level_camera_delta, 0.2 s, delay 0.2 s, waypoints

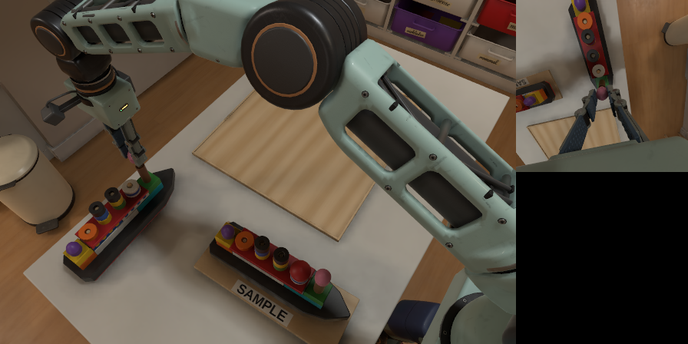R -263 586 441, 0 100 0, -82 0 57, 24. Base. Camera 767, -2 83 55, 100 2 0

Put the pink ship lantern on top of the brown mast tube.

R499508501500500500487
